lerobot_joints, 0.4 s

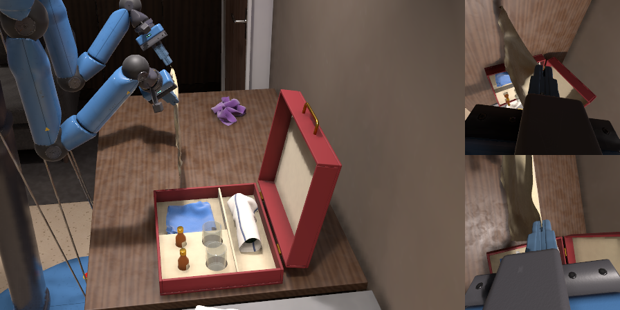R joints -9 -4 139 26 -97 -78, 446 -57 352, 47 52 -71, 84 -1 55, 2. L joints 18 0 141 30 -112 85, 448 226 359, 51 -32 -80, 84 -1 54, 1. Torso joints 813. Base. Camera 359 -1693 1172, 14 84 -53, 99 -16 1
{"right_j1.pos": -9.1, "right_j2.pos": -3.6, "right_j3.pos": 138.7, "right_j4.pos": 26.5, "right_j5.pos": -96.8, "right_j6.pos": -77.8, "right_grip.pos": 2, "left_j1.pos": 17.8, "left_j2.pos": 0.0, "left_j3.pos": 140.7, "left_j4.pos": 29.6, "left_j5.pos": -111.8, "left_j6.pos": 84.7, "left_grip.pos": 1, "t1.pos": 813.0, "forward.pos": 0.0, "left.pos": 0.0, "turn_left.pos": 0.0}

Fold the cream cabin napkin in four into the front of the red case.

{"right_j1.pos": -9.1, "right_j2.pos": -3.6, "right_j3.pos": 138.7, "right_j4.pos": 26.5, "right_j5.pos": -96.8, "right_j6.pos": -77.8, "right_grip.pos": 5, "left_j1.pos": 17.8, "left_j2.pos": 0.0, "left_j3.pos": 140.7, "left_j4.pos": 29.6, "left_j5.pos": -111.8, "left_j6.pos": 84.7, "left_grip.pos": 0, "t1.pos": 813.0, "forward.pos": 0.0, "left.pos": 0.0, "turn_left.pos": 0.0}
